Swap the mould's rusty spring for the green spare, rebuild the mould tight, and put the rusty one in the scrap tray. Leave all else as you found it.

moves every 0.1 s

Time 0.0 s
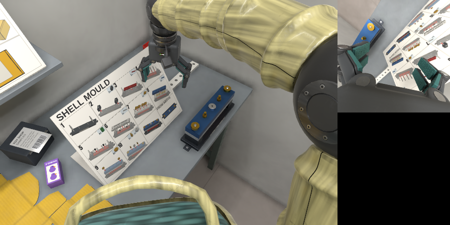C551 R497632388500600500402500519112e542537283

hold
R500498500
R500494500e500494500
R500489500e500488500
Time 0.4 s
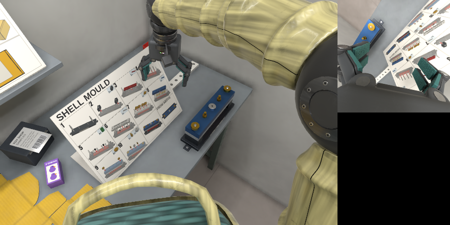C551 R497631388500600500402500519112e542536283

R499484499e500483500
R499480499e500481500
R500475500e500479499
R500474500e500479499
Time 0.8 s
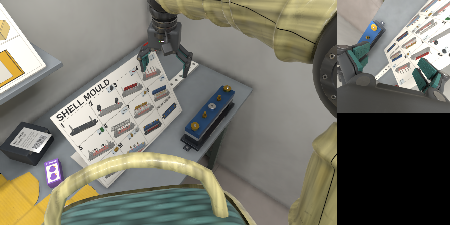C551 R497622388500600500402500519112e542528283

R500477500e500479499
R500480500e500480500
R500480500e500480500
R500481500e500480501
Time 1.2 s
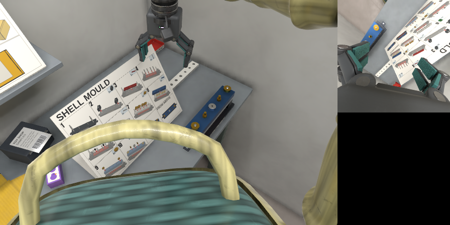C551 R497611388500600500402500519112e542519282

R500481500e500480501
R500480500e500480500
R500480500e500480500
R499480500e500480500
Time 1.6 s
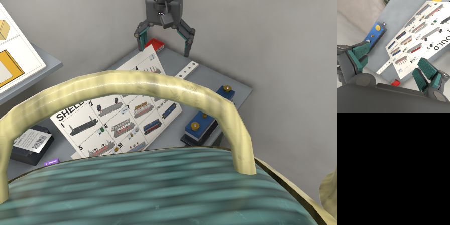C551 R497602388500600500402500519112e542510283

R499480500e500480500
R500480500e500480500
R500481499e500480500
R500480499e500480500
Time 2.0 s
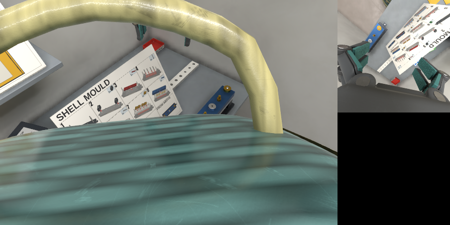C551 R497593388500600500402500519112e542501283

R500480500e500480500
R500480500e500480500
R500480500e500480500
R500482500e500480501
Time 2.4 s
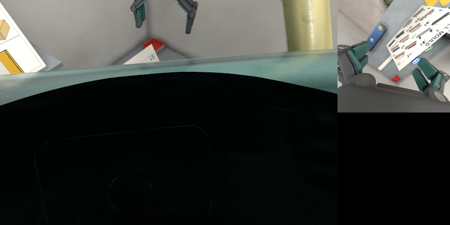C551 R497584388500600500402500519112e542492283

R500487500e499482502
R499493500e499489502
R499498500
hold
